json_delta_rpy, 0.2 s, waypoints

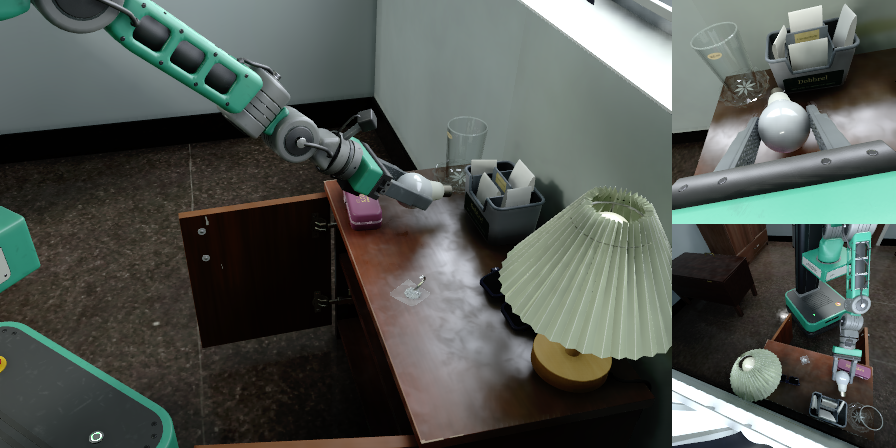R 712 -365 475, 64 -51 -57, -62 -78 0, 61. Camera -162 -774 1110, 67 44 -59, 54 -84 -1

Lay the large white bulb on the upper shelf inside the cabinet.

{"arm": {"position": {"x": -60.6, "y": 47.9, "z": 37.2}, "grip": 0.52}}
